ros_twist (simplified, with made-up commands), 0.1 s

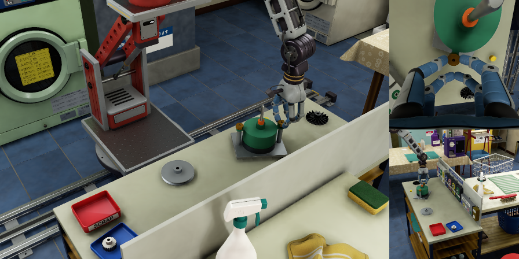R 816 112 99, 0 0 -100, -98 18 0, 19, tips 18 -18 146, 18 17 146, -18 6 143, -18 -5 142. Base. Camera 1536 -772 911, -64 46 -61, 58 81 0

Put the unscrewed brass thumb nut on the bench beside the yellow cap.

twist: {linear: {x: -0.001, y: 0.008, z: -0.008}, angular: {x: 0.00, y: 0.00, z: 0.00}}
gripper: {position: 0.005}
thumb: {thumb_x: 0.000, thumb_y: 0.000, thumb_z: 0.000}
index: {index_x: 0.000, index_y: 0.000, index_z: 0.000}
middle: {middle_x: 0.000, middle_y: 0.000, middle_z: 0.000}
ring: {ring_x: 0.000, ring_y: 0.000, ring_z: 0.000}
cmd_vel: {linear: {x: 0.000, y: 0.000}, angular: {z: 0.00}}
